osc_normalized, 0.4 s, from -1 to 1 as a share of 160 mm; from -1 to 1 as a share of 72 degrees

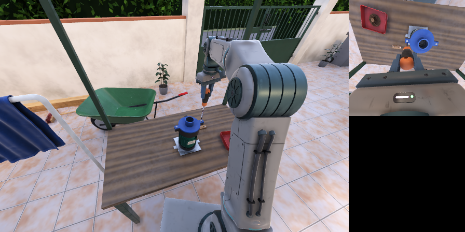R 574 64 394, 0 -2 -100, -57 82 -2, 31. Base. Head 7 42. Camera 6 160 750, 73 9 -67, 12 -99 0

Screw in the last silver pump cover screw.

[-0.020, 0.014, -0.002, -0.012, -0.004, 0.700, 1.00, 0.000, 0.000, 0.000, 0.000, 0.000]
